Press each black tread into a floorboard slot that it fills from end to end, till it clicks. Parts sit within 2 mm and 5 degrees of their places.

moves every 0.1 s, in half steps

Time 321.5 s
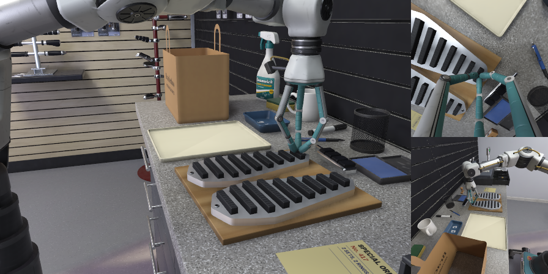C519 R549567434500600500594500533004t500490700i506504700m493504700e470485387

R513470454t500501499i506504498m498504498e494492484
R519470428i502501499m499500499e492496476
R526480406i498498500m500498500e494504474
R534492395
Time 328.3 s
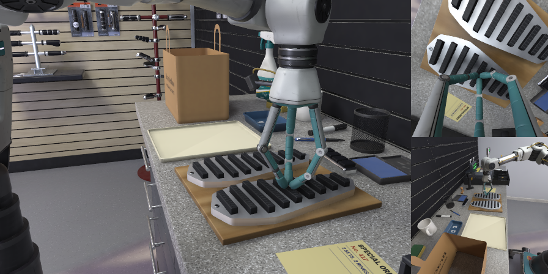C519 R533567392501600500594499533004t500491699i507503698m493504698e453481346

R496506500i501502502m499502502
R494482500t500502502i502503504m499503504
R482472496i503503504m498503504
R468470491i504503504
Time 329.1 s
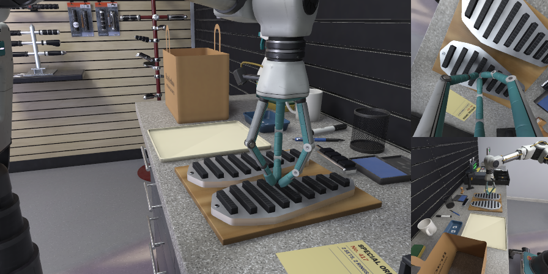C519 R527564389500600500594500533006t500492700i509506701m492505701e449480341

R492532500e500510496
R496544502e506514500
R496538502
R496532502
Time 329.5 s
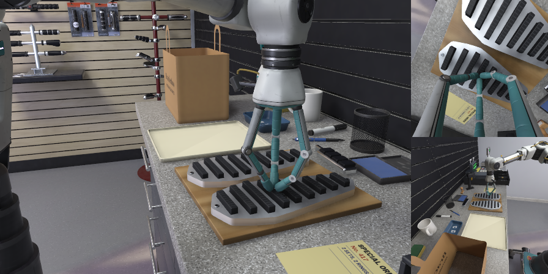C519 R526567389501600500594499533004t500491699i507504699m493504698e449481341

R498508500i502501502m498501502
R496482500i502502503m497501503
R482472496i503503504m497502504
R468470491i505503504m496502504
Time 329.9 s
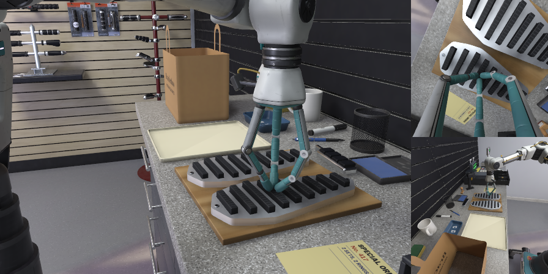C519 R526567389500600500594500533007t500491700i508505701m491505701e448481340

R456478487i502500501m499500501
R456494489i498498498m502499498
R470508491i497498497
R482518498m502499498e494508490
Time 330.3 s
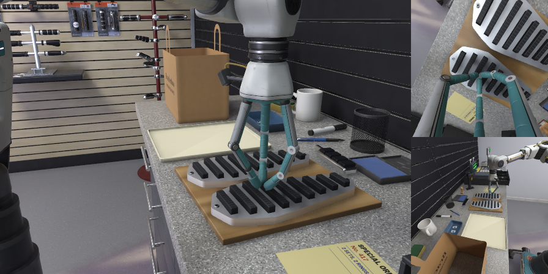C519 R521564387500600500594500533007t500491700i509505701m491505701e444481336

R490532500e498510494
R494544502e504514498
R496538502
R496532502m499502501
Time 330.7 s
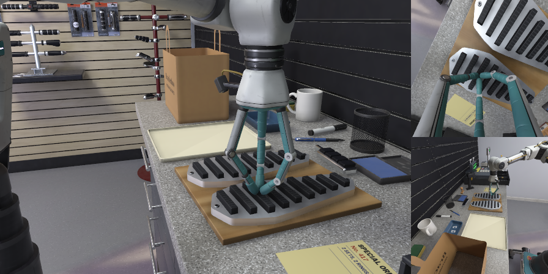C519 R519567387501600500594499533004t500492699i507504699m493504699e444481335

R498508500i502501502m499502502
R496482500i502502503m498503503
R482472496i503503504m498504504
R468470491i504503504m497505504
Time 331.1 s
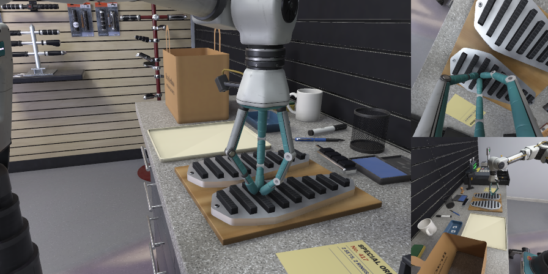C519 R519567387500600500594500533007t500491700i508505701m492506701e444481335

R456478489i501501501m499501501
R456494489i498498498m501498498
R468510493i497498497m502497497e480506480
R482518496
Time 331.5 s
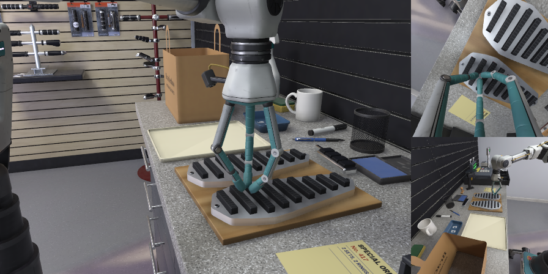C519 R513565385500600500594500533006t500491700i508505700m492506701e439481330

R492530500m501499499
R496542502
R498540502e506526494
R496530500e504528492
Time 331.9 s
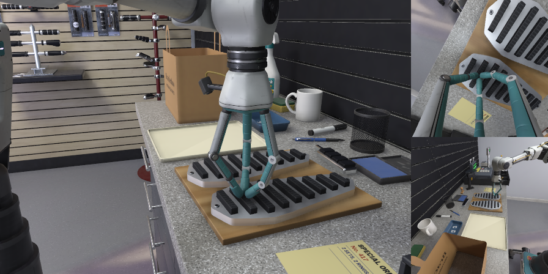C519 R513567385501600500594499533004t500491700i507504699m492504699e439482330

R498506500i501502502m500501502e502524492
R494482500t500501500
R482472496i502503503m500501503
R468470491i502503503
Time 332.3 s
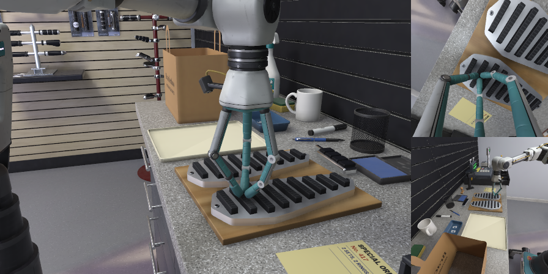C519 R512567384500600500594500533006t500492700i508505701m492505701e439484329

R458478487i501500500
R456494487i499498498m500499498
R468510491
R480518498i499499499
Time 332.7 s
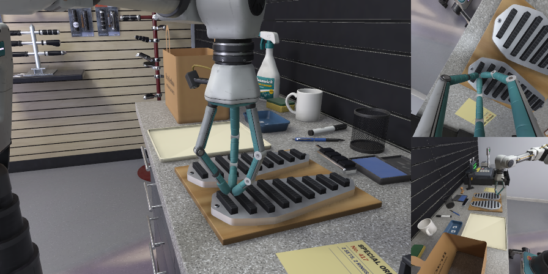C519 R506565382500600500594500533005t500492699i508505700m493504700e434486325

R492532500
R496544502
R498538502
R496536500m500501501
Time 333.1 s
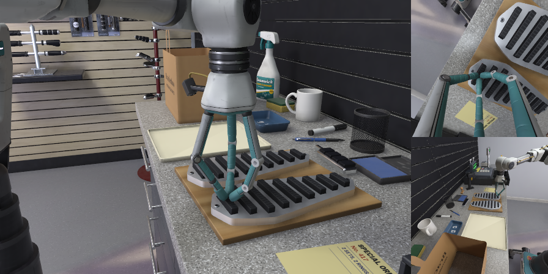C519 R506567382501600500594499533005t500491699i507504699m492503698e434487324

Ri500501502m501502502
Rt500500501i500502503m501504503
Rt500501501i500503504m502505504
Rm503506504
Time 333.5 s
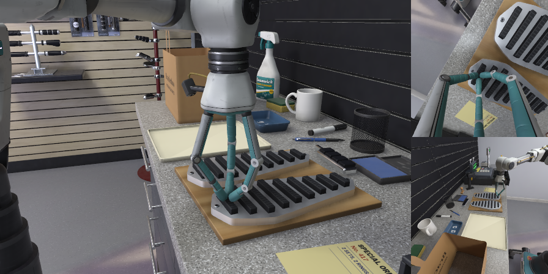C519 R506567382501600500594499533005t500491700i507503699m492503699e435487324

R496530500i500503503m502505503
R496508500t500501500i500501501m501502501e496498498
R496480502t500499499i500500499m499500499e494488500
R500452506t500498499i501501499m498501499e498478506
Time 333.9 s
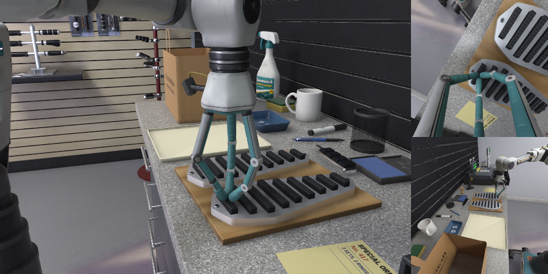C519 R506567382500600500594500533004t500491700i507504700m492503700e434487325

R506424514t500497499i502501499e502466514
R517406530t500493500i507504500m494504500
R527406544t500489501i511507501m490507501
R539420553t500485501i514509501m486510501
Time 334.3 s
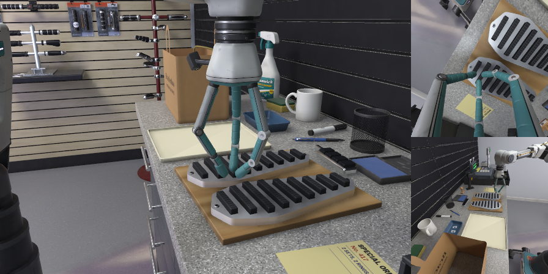C519 R508556385500600500594500533019t500483700i514507699m486507699e436481328

R541432555t500483500i515509501m485510501
R535448549t500486499i513508500m487508500
R527462540
R518474528
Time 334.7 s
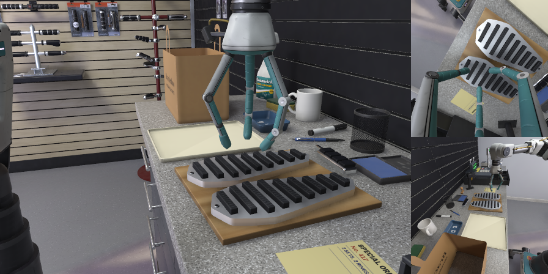C519 R514547392500600500594500533055t500465699i529517700m471517700e442476336

R512482518
hold
hold
hold
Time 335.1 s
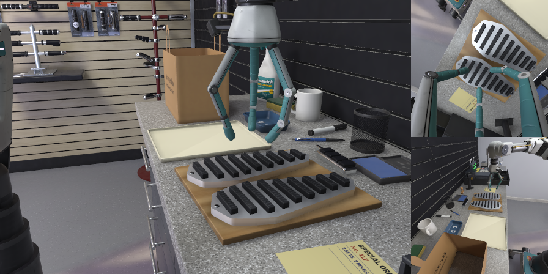C519 R516545395500600500594500533060t500464699i531518700m469518700e443474338

hold
hold
hold
hold
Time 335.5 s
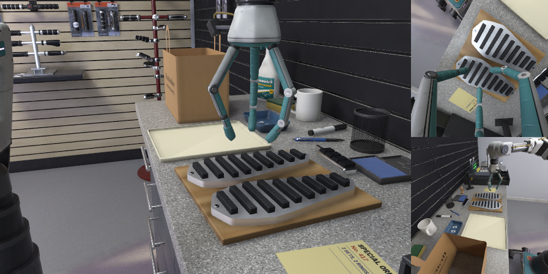C519 R516545395500600500594500533060t500464699i531518700m469518700e443474338

hold
hold
hold
hold
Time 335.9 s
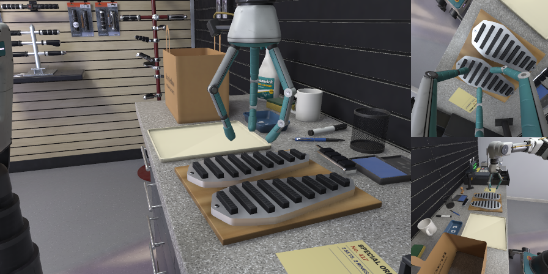C519 R516545395500600500594500533060t500464699i531518700m469518700e443474338

done
